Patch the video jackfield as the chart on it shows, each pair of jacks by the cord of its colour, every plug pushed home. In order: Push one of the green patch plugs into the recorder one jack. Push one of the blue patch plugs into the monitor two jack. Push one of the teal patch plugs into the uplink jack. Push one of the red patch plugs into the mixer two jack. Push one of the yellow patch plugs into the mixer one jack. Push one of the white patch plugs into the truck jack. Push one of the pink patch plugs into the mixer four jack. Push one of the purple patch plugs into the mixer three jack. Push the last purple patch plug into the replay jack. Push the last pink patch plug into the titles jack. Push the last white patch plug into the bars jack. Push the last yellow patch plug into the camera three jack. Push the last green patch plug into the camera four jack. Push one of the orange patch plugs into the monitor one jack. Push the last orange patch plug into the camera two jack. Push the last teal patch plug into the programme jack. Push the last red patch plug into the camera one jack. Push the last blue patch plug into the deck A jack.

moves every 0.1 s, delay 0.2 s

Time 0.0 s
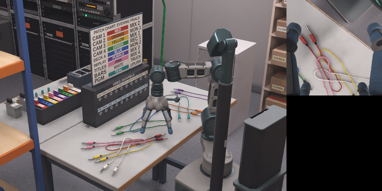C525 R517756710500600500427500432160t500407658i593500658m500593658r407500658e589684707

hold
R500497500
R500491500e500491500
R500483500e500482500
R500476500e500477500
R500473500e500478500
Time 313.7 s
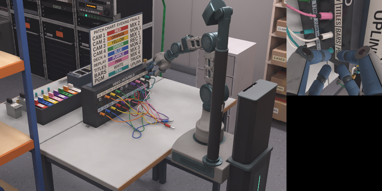C525 R517736833444570544499446584023t500479658i521500657m500521658r479500658e590665749

R505505475505474482500
R502505476506472483500
R501504477506471484500
R502503477505471484500
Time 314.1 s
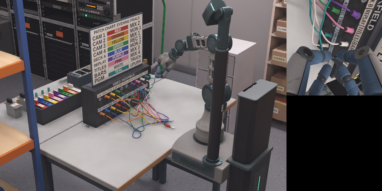C525 R520737824448579532462444574022t500480658i521500657m500521658r479500658e592665746

R502503477505470485500
R501502477505470486500
R501501477504470487500
R502501477503470487500
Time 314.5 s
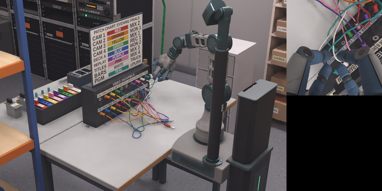C525 R521739813455587518424452544022t500480658i521500657m500521658r479500658e592665746

R502501477503469488500
R501500477503469489500
R501501477502469490500
R501502477502469490500
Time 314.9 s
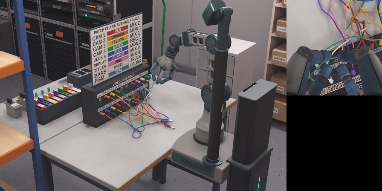C525 R523739802467594504405467497022t500480658i521500657m500521658r479500658e590665747

R502503478501468491500e495501507
R502503477500468491500e495501507
R502505478500468492500
R500507477499468492500
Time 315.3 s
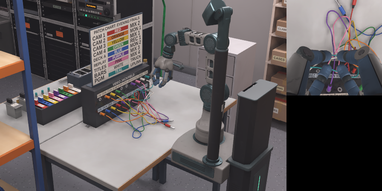C525 R524740792481598494414480453022t500480658i521500657m500521658r479500658e588665749

R501510477498469492500
R502512478498469493500
R502516478497469494500
R501519478496470494500
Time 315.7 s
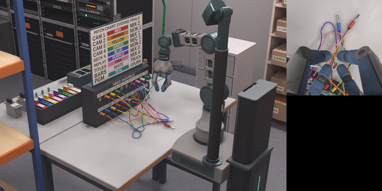C525 R525743783494599488438487422022t500480658i521500657m500521658r479500658e584665751

R501520480496472494500
R501519482496475495500
R501516485496480496500
R501513488497484497500
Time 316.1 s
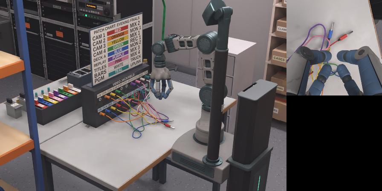C525 R526751775509598483475486404022t500480658i521500657m500521658r479500658e578666753

R500509491498489498500
R500506494499493499500
R500503497499496500500
hold
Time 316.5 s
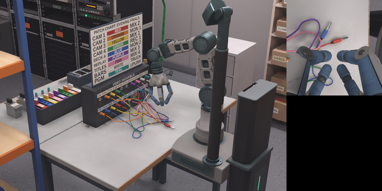C525 R526756770517597482496482402022t500480658i521500657m500521658r479500658e575667753

R500500501500500500500
hold
R500500500
hold
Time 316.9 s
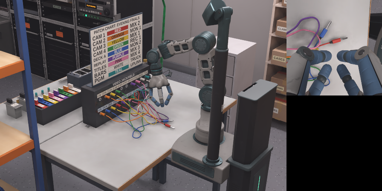C525 R526757769518597482498482402022t500480658i521500657m500521658r479500658e575667753

R502503499499499498500
R503507498497498497500
R504512497495497495500
R506515496494496493500
R507519494492495491500
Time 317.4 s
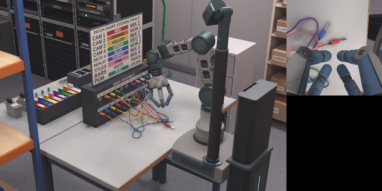C525 R528760768522595478500478402022t500480658i521500657m500521658r479500658e572667755

R508523493491494490500
R509526494491494489500
R509527494491494489500
R507526495493495491500
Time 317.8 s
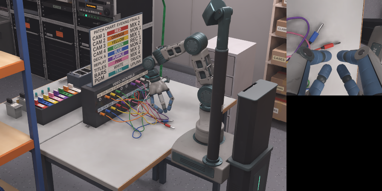C525 R531767766536589471503467406022t500480658i521500657m500521658r479500658e561672761

R505524496496496494500
R503520498
R501516499
R500512500500500500500
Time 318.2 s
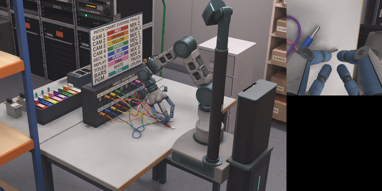C525 R534778764548581466505458409022t500480658i521500657m500521658r479500658e551678765

R500510500
R500507500
R500505500
hold
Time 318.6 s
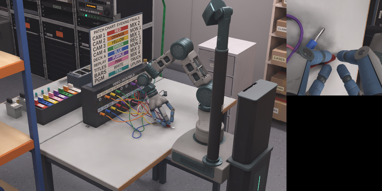C525 R534783764548581466505458409022t500480658i521500657m500521658r479500658e549679766

hold
Ri495500500m500495500
hold
Rm500495500
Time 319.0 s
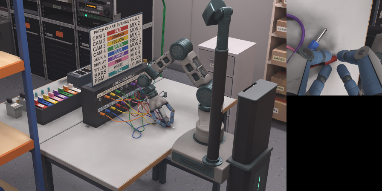C525 R534784764548581466505459409020t500480658i519500657m500519658r479500657e549680766

Rt500505498i495500497m500495497r507500497
Rt500510495i488500493m500487492r515500493
Rt500510495r516500492
Rt500509495i490500494m500490494
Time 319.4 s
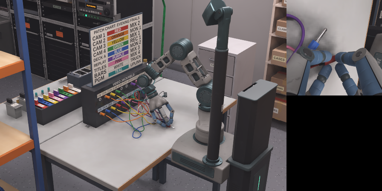C525 R534784764548581466505459409012t500482657i513500655m500513655r481500657e549680766

Rt500510495i491500495m500491495r515500492
Rr516500492
Rt500510495i490500494m500490494r517500491
Rt500511495
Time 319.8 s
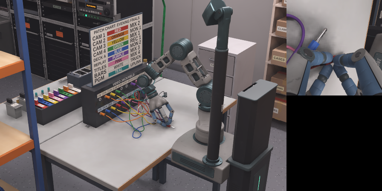C525 R534784764548581466505459409008t500483656i510500653m500510653r483500656e549680766

Ri489500494m500489494r518500491
Ri489500493m500489493r518500490
hold
R500497500t500510495m500488493
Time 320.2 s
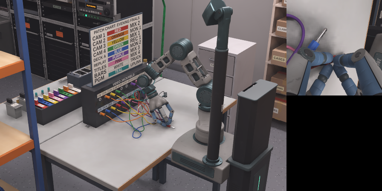C525 R534784764548581466505459409006t500485655i510500653m500509653r485500655e549680766

R500493500t500508496i492500495m500492495r513500493
R500485500500501500500t500507497i493500497m500493497r512500494
R500478500500503500500m500493496
R501473500500510500500i493500496
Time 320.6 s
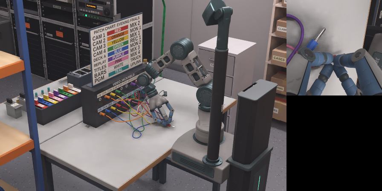C525 R534779764547581465504459409006t500485655i510500653m500510653r485500655e550678766

R501471501500518500500t500509495i489500493m500489493r515500491
R499470501500524501500t500511494i486500491m500486491r519500489
R497468500500527500500t500514492i483500489m500483489r522500487
R493467499500528500500t500516491i481500487m500480487r525500484
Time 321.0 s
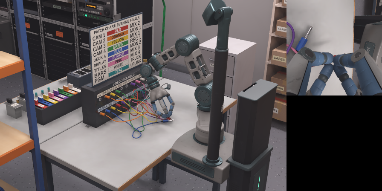C525 R534769764538582457484460410005t500485655i510500653m500509653r485500655e558673766

R489468499500528500500t500518489i478500484m500478484r527500481
R485468497500528500500i477500483m500477483r529500480
R482469496499527500500e499496495
R480471496499527500500e498498496
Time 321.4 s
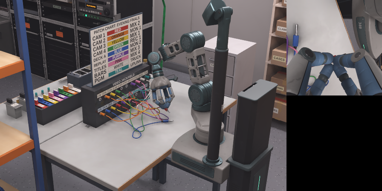C525 R529755763517583447450461423004t500485655i509500653m500509653r485500655e562668762

R479474496499528500500
R477478495499529500500
R476482494499530500500
R476487494500530500500
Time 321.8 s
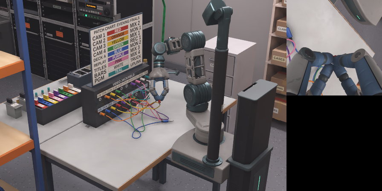C525 R518743761492583446421461452004t500485655i509500653m500509653r485500655e562666758

R475490494500530500500
R475492494500531500500
R475494494501531500500
R475496493501531500500
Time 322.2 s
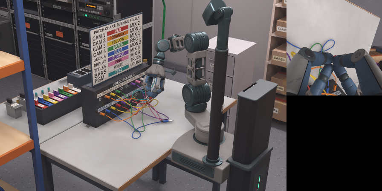C525 R507739758470584455408462491004t500485655i509500653m500509653r485500655e566665747

R475498493501531500500
R475499494501531500500
R475499494501531500500
R474500493501531500500
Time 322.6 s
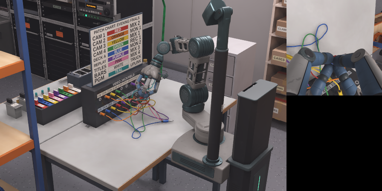C525 R496738756454585473413463532004t500485655i509500653m500509653r485500655e570666730

R474500493501531499500
R474500493501530499500
R474500493501530499500
R474500492501531499500
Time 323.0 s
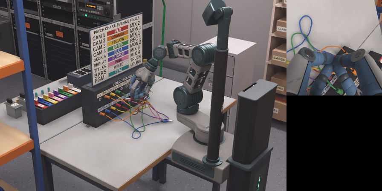C525 R484738754448585496435463567004t500485655i509500653m500509653r485500655e572671715

R473501492501531499500
R473502492500531499500
R472503494500531499500
R471506498501528499500
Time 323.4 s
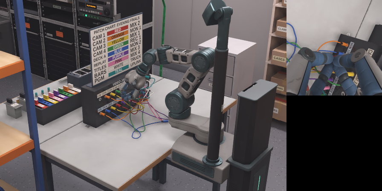C525 R475739752452586516465465587005t500485655i509500653m500509653r485500655e568671707

R470509501501523499500
R472513508501515500500
R476515512501507500500
R483513512
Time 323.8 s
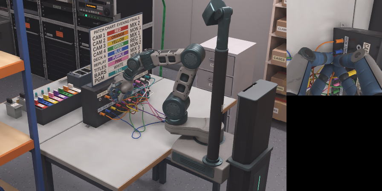C525 R463743753460587531495465593005t500485655i509500653m500509653r485500655e553666707

R488509508
R494504504
Rt500514492i484500489m500484489r522500486
Rt500508496i492500495m500492495r514500492
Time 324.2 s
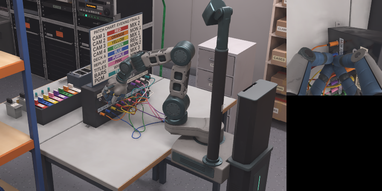C525 R457747757461587532497464593005t500485655i509500653m500509653r485500655e545665710

Rt500507497i494500497m500494497r511500494
hold
hold
hold
R500500500500501500500
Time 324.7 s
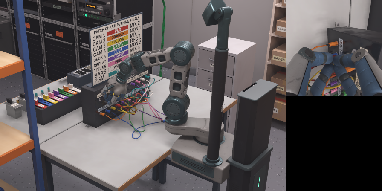C525 R457747757461586532496464593006t500485656i510500654m500510654r485500655e545665710

hold
R499500500
R497499502501500502500
R494498504502501503500
R493499505
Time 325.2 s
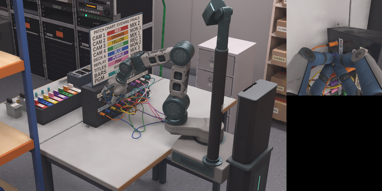C525 R457747757460586532497464593006t500485656i510500654m500510654r485500655e545665710

R493499505
R494500505500500501500
R495500504
R496500503
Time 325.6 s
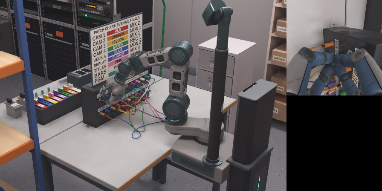C525 R454746759459585534499462593006t500485656i510500654m500510654r485500655e542665711

R496499503
R497499503
R497500502
R498500501
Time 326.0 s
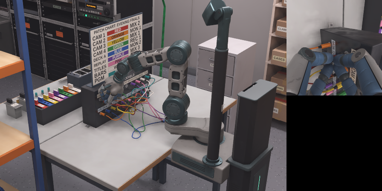C525 R453746760459584534499462593006t500485656i510500654m500510654r485500655e541665712

hold
hold
hold
hold
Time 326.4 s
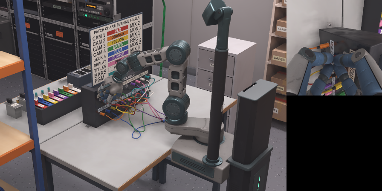C525 R452746761458584534499462593006t500485656i510500654m500510654r485500655e540665712

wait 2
R498500501
R497500502
R496500503502500502500
R496500503503500504500
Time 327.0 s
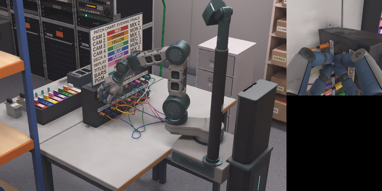C525 R451746761458584534499462593006t500485656i510500654m500510654r485500655e540665713

R496499503504500506500t500508496i491500495m500491495r513500493
R495500504505500507500t500510494i488500492m500487492r517500490
R495500504506500508500t500512493i485500490m500484490r520500488
R494500504507500508500t500515491i482500488m500482488r523500485
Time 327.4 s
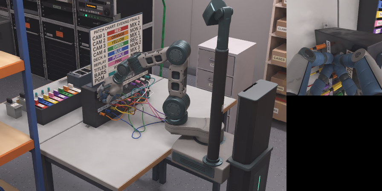C525 R450746762453580538501458591006t500485656i510500653m500510653r485500656e541665712

R494500505507501508500t500517491i479500486m500479486r526500483
R493499505506501508500t500519489i477500483m500477483r529500480
R491499507
R491500507
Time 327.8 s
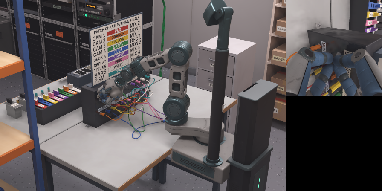C525 R449746763445571545507451587004t500485655i509500653m500509653r485500655e542665710

R491500507
R490500508
R490500509
R490500508502500503500
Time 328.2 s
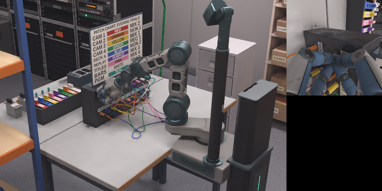C525 R448746764445571545507451587004t500485655i509500653m500508653r485500655e541665711

hold
hold
hold
hold
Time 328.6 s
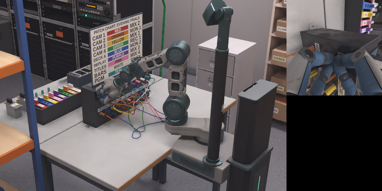C525 R447746765444570545507450586004t500485655i509500652m500508653r485500655e540665711

R495501505502500503500
R495501505504500505500
R494501505505500506500
R493501506504501506500
R493501506504501506500
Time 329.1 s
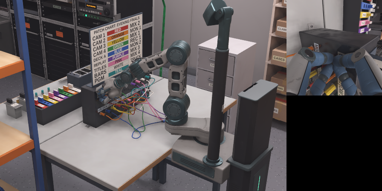C525 R447746765441566547509447584004t500485655i509500652m500508653r485500655e540665711

R492501507504500505500
R492501507504500504500
hold
hold
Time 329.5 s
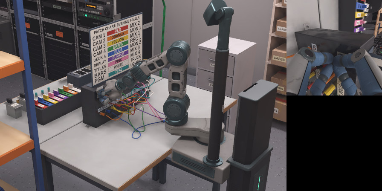C525 R447746765438561550511444582004t500485655i509500652m500508653r485500655e540665710

R496500503501500503500i478500484
R500499499t500514492i484500490m500484489r522500486
R504496495t500503498i499500499m500499499r507500496
R508492492t500494501i512500504m500512504r495500501
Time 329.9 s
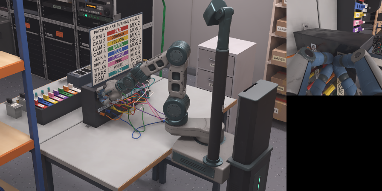C525 R447746765438560550512444582004t500485655i509500653m500508653r485500655e541665710

R517487486t500492502i513500504m500513504r492500502
R522484482i511500504e532505476
R522485483r494500502e527506461
R521487484500501499500t500499501m500503501e519505454
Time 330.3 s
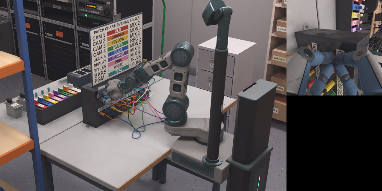C525 R451742761437558551513444582020t500479657i519500656m500518656r481500656e551666704

R520488484e516505456
R520485486499500498500e516505461
R518474489497500496500e518507469
R514466493495499493500e515507481
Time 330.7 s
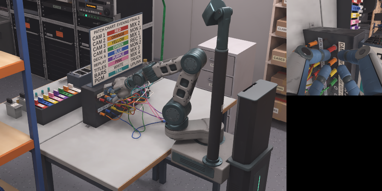C525 R461735753437559551513444582026t500477658i522500658m500522657r477500657e559668685

R510474498492499490500
R506487503491499488500
R503496504493499490500
R502499503495499493500
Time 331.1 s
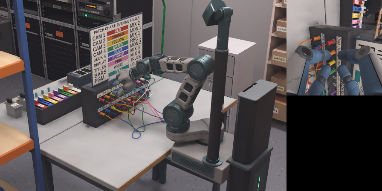C525 R466725751444569545506450586026t500477658i522500658m500522657r477500657e561670682

hold
R500500501499500499500
hold
hold
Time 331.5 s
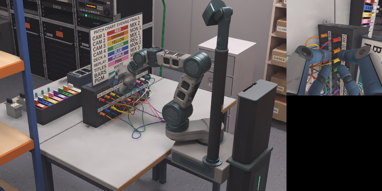C525 R467725751449577540501455589026t500477658i522500658m500522657r477500657e559669684

R497503502501500502500
R493507504502500504500
R489511507504500506500
R485515509506500507500
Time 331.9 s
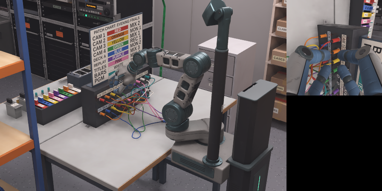C525 R466727752447575541502453588026t500477658i522500658m500522657r477500657e558669684

R481520512508500510500
R478522513510500512500
R480521512509500510500e477493512
R484519509506500508500e474494510
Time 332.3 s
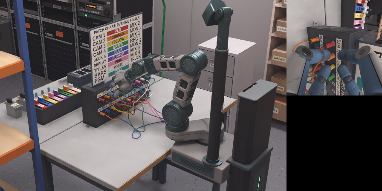C525 R457734757438562548509445583026t500477658i522500658m500522657r477500657e553667688

R490516506503500505500e479496508
R494513505502500502500e484499506
R495512504e485499506
R494513505e484500507
